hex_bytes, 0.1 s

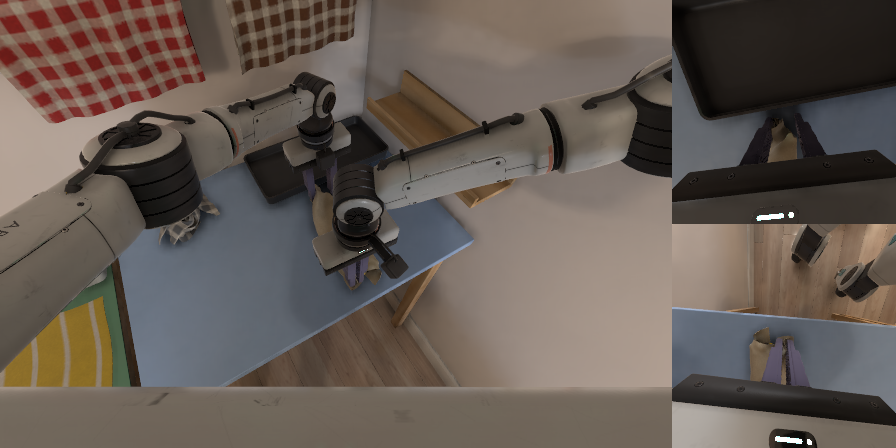R 36 545 243, 4 100 2, -90 4 -44, 7. L -34 548 468, 2 100 5, 88 -4 46, 40. Base. Head 0 56. Camera 569, 0 83 56, 100 0 0

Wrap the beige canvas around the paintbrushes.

800800800800800800F498008017D27E18007F2B0E800800800800800
